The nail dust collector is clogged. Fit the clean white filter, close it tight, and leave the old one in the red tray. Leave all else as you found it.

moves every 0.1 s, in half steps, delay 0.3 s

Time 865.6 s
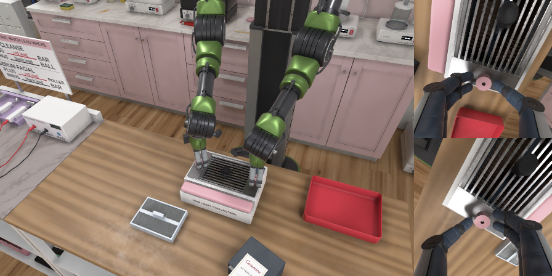C544 R486698425499600499519499402034t500473645i512525646m488524646e501606488 L534698404499600499530501596035t500527645i512475646m488475646e577606452

R501496504499646498500 L501496504499646496500
R502496506499644498500 L502496506497644497500
R502496506499644498500 L503496503498644499500
R502498506499644498500 L503498503498644499500
R503498503498644499500 L503498503498644499500
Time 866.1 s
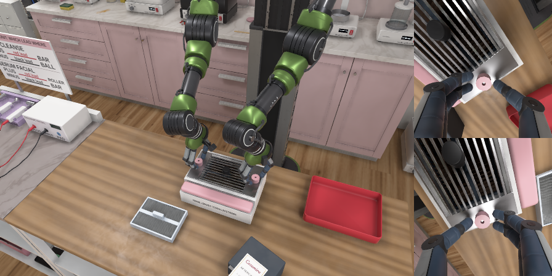C544 R485698425498600500436499423034t500473645i512525646m488524646e494606489 L534698404498600500593501538035t500527645i512475646m488475646e571607456

R503498503498646499500 L503498503498646499500
R503496503498646499500 L505498503496646499500
R503496503498646499500 L504498501496646499500
R502496501496644499500 L502498501496644501500
R502498501496644501500 L502496501496644501500
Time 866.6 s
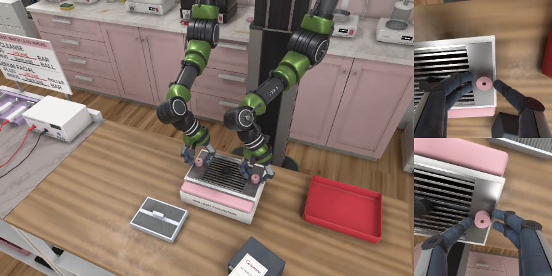C544 R485698426498600501402498519034t500473645i512525646m488524646e495615505 L533698404499600501577502437035t500527645i512475646m488475646e580615470

R502498499496644501500 L502496501497642503500
R502498499494634502500 L502496499497634503500
R503496497494618502500 L501496496495618504500
R503496497494582502500 L499496496495582504500
L499498496495546504500
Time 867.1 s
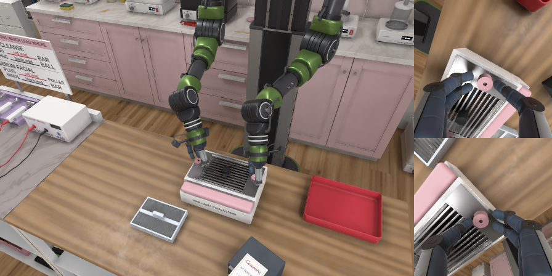C544 R485698426500600503461497592034t500473645i512525646m488524646e501621521 L534698405501600502491502400035t500527645i512475646m488475646e593621481

R501498498496520501500 L499498498
hold
hold
hold
hold
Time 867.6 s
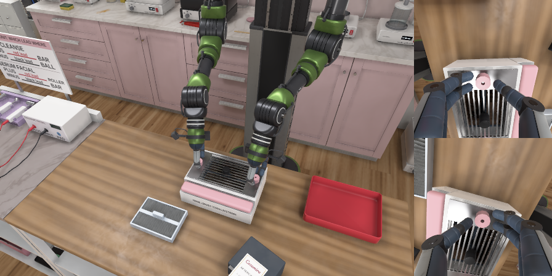C544 R485698426500600500505500600034t500473645i512525646m488524646e504622526 L534698404500600499449499414035t500527645i512475646m488475646e597622484

R501502502t500502500i500497500m500498500 L502502501502500499500t500498500i500502500m500503500
R499504502501500502500t500511500i500489500m500490500 L502504501t500489500i500511500m500511500
hold
Rt500503499i500497499m500498499 Lt500498500i500502500m500502500
Rt500509496i500494497m500494497 Lt500491496i500505497m500506497
R501500504500496500500t500520491i500486494m500486494 L501500504499496498500t500481491i500513494m500514494
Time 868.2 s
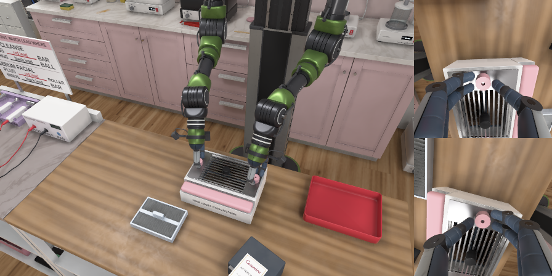C544 R485698426500600500506500600024t500478645i512520647m488520646e504622526 L534698404500600500448500415024t500522645i512480646m488480647e597622484

R501500504502470499500t500526487i500482492m500481492 L501500504499470498500t500474486i500519491m500520491
R502498506502438499500 L501498504501438498500t500475487i500517493m500518492
R500498506502404499500t500526487i500481492m500481492 L502498506502404499500t500475488i500518493m500520492
R500498506499382498500t500525488m500481493 L502498506500382500500
R500498506499366498500 L502498506498368499500
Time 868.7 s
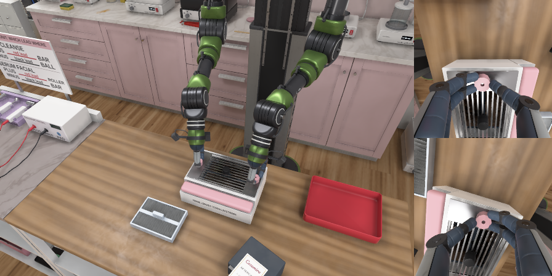C544 R485699425499600501498499600017t500481644i512516645m488516645e504622525 L534699404500600500454500411017t500518644i512484645m488484645e597622484

R499498504499358496500 L501498504497360497500
R499498504499354496500 L499498504497356497500
R499498502499354496500 L499498502497354497500
R499498502499354496500 L499498502497352497500
R499498502501354496500 L499498502499352496500
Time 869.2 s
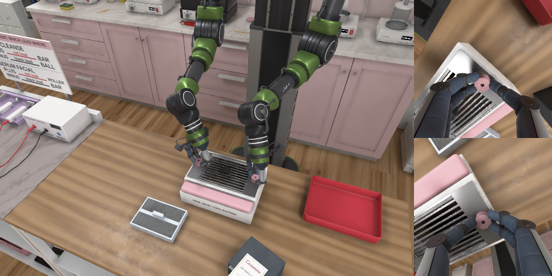C544 R486699426498600502434498575017t500481644i512516645m488515645e500620518 L534699404499600502523502403017t500518643i512485645m488484645e590620479

R499498502501354498500 L499498502499354496500
R499498502503354497500 L499498502501354496500
R499498502503354497500 L500498500501354496500
R499498502504354499500 L500498500501354498500
R501498502504354499500 L500498500501354498500
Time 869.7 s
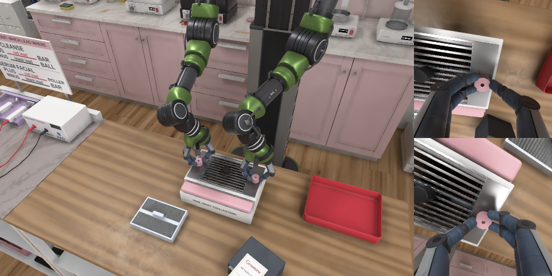C544 R486699426498600499403498477017t500481644i512516645m488516645e494613501 L534699404499600500597501474017t500518643i512485645m488484645e577613467

R501498502504354499500 L500498500501354498500
R501498502504354499500 L500498500501354498500
R501498502504354501500 L502498499502354499500
R501498502502354501500 L502498499502354499500
R501498502502354501500 L502498499502354499500
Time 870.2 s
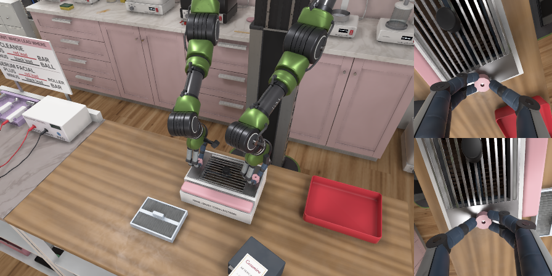C544 R485699426499600499465499406017t500482644i512516645m488516645e495604486 L534699405500600499576501566017t500518643i512485645m488484645e570604454

R501498502502354501500 L502498499502354501500
R501498502502354501500 L502498499502352501500
R502498501501354502500 L502498499501352502500
R502498501501354504500 L504498501501352502500
R503498503501354504500 L504498501501354502500
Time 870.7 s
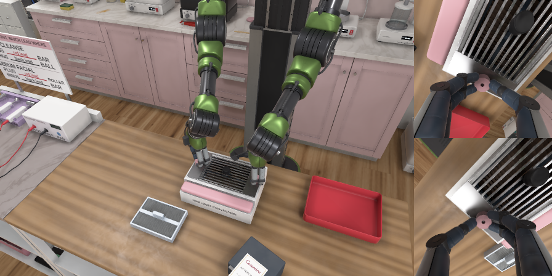C544 R485698426501600499558499418017t500482644i512516645m488516645e502607490 L534698404501600499488501599017t500518643i512485645m488484645e578608453

R503498503501354504500 L504498501501354502500
R503500503501352502500 L504498501501354502500
R503500503499354502500 L505498503501354502500
R502500506499354502500 L505498503499354502500
R502500506498358501500 L503500503499358502500
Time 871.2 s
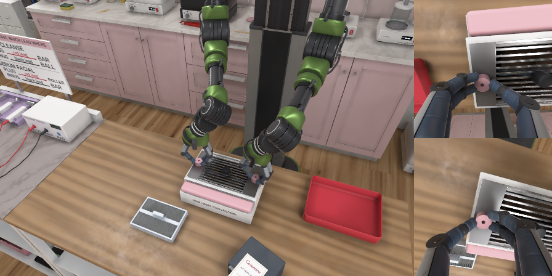C544 R485698425501600501600499502017t500481644i512516645m488516645e506617507 L534698404502600500411502546017t500518644i512485645m488484645e590617466

R502500506498368501500 L503500503497368503500
R501498504496382501500 L503498503497382503500
R501498504494414502500 L503498503497414503500
R501498504496448501500 L501498504497448503500
R501498504496476501500
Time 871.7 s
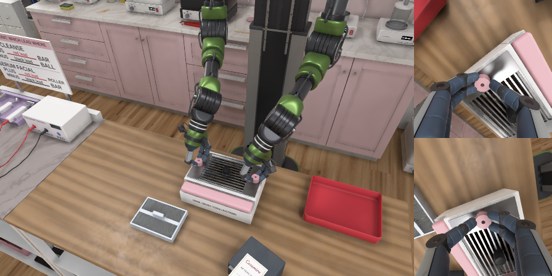C544 R485698425501600502557498582017t500481644i512515645m488515645e505621522 L534698404502600502411502455017t500519644i512485645m488484645e596621480

hold
hold
hold
R501500504500500500500t500522490i500484494m500484493 Lt500479491i500515494m500517493
R501500504500506500500t500509497i500493498m500493498 L501498504500504500500t500491497i500506498m500508498
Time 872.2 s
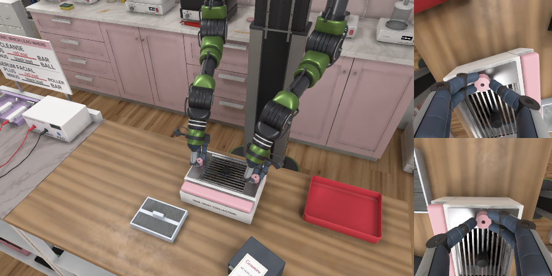C544 R485698425500600500530500595017t500481644i512516645m488516645e505622525 L534698404500600501428500430017t500518644i512485645m488484645e598622483

R502498506500532500500t500499500i500501500m500501500 L504498505500530500500t500501500i500499500m500499500
R502498506500562500500t500498500i500502500m500502500 L503498503500562500500t500502500i500498500m500498500
R501498504500594500500t500498500i500503500m500503500 L501498504500596500500t500502500i500497500m500497500
R501498502501618502500t500499500i500504500m500504500 L501496502500618500500t500501499i500497500m500496500
R500496500499632502500m500503500 L499496502501634502500i500497500
R499496498499640502500 L498496501501640504500
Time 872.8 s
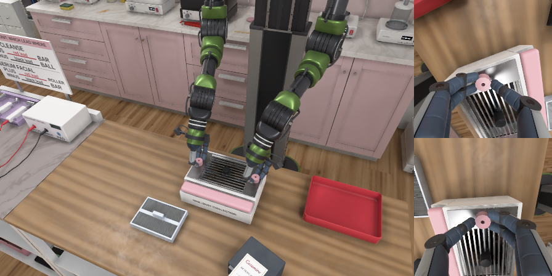C544 R485698426500600500542500591021t500478644i512516645m488517645e505622525 L534698404501600501420501439021t500522644i512484645m488483646e598622483

R499494498497644503500t500501499 L498496499501644504500
R498496499499646504500 L498494499501644504500
R499496498499646504500 L498496501501646504500
R498496501501644502500 L498496501503644503500t500499500
R500496500501644502500 L499496502502644501500
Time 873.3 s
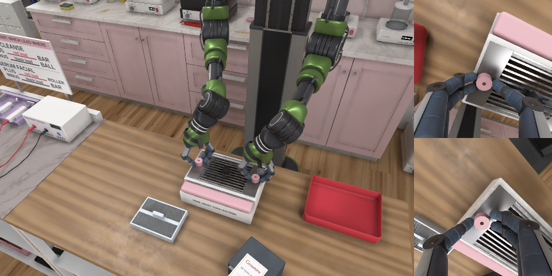C544 R486698426501600500596499528027t500476644i512520645m488520645e506619514 L534698404502600500402502521027t500524644i512480645m488479646e593619473

R499496502502644499500 L499496502502644501500
R499496502502644499500 L499494504502644499500
R499494504502644499500 L499494504502644499500
R499494504502644499500 L499494504502644499500
R499494504502644499500 L501496504501644498500
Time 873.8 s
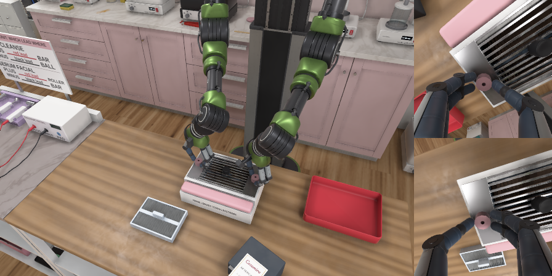C544 R486698426500600499583500444026t500477644i512520645m488520645e504611496 L534698404500600499454501589027t500523644i512480645m488479646e583612457

R499496504502646499500i500501500m500501500 L501496504501646498500
R499496504501646498500t500500501i500503501m500503501 L501496504501646498500
R499496504499646498500 L501496504501644498500
R501496504499644498500t500499501 L501496504499644498500
R501496504499644498500i500502500m500502500 L502496506499644498500
